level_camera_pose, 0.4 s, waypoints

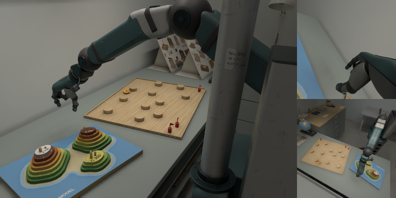R -288 412 850, -1 98 20, -94 -8 35, 34, tips 15 13 124, 15 81 126, 7 44 74. Base. Camera 541, 1 40 91, 100 -3 0
R428603462499598520406492535034t500500500i500500500m500500500 B500500500

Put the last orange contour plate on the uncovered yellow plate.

R421603468505594535401500513034i500501500
